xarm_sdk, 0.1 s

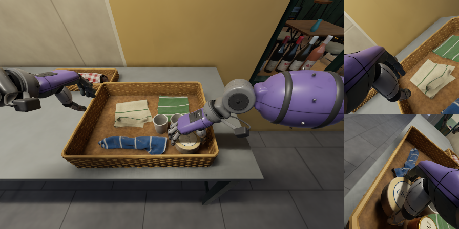R 408 -53 64, 0 0 -100, 2 100 0, 84, tips 15 -1 124, 21 97 126, 4 98 126, -13 96 122. L 473 261 193, 24 -5 -97, -95 20 -24, 34, tips 15 -23 124, 21 -71 126, 4 -71 126, -12 -72 122. Base. Head 0 49. Camera 178 0 467, 66 0 -75, 0 -100 0
right.set_servo_cartesian([407.6, -53.3, 64.2, -179.9, 0.2, 178.6])
right.set_gripper_position(741)
right.move_thumb(15.0, -1.5, 124.4)
right.move_index(20.5, 96.8, 126.2)
right.move_middle(4.2, 97.6, 126.1)
right.move_ring(-12.5, 95.5, 121.8)
left.set_servo_cartesian([473.3, 261.0, 193.2, -165.9, 0.1, -102.2])
left.set_gripper_position(298)
left.move_thumb(15.1, -22.5, 124.4)
left.move_index(21.0, -71.0, 125.7)
left.move_middle(3.9, -71.4, 125.7)
left.move_ring(-12.3, -71.9, 121.7)
base.move(0.0, 0.0, 0.0)
head.move(0.0, 48.7)

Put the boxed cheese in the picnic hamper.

right.set_servo_cartesian([407.6, -53.3, 48.2, -179.8, 0.2, 178.6])
right.set_gripper_position(606)
right.move_thumb(15.3, 6.7, 124.9)
right.move_index(19.7, 91.5, 127.1)
right.move_middle(4.2, 96.3, 126.2)
left.set_servo_cartesian([473.1, 261.0, 193.3, -165.9, 0.1, -102.2])
left.move_thumb(15.3, -23.2, 125.1)
left.move_index(21.0, -71.1, 125.6)
left.move_middle(4.0, -71.5, 125.7)
base.move(0.2, 0.0, 0.0)
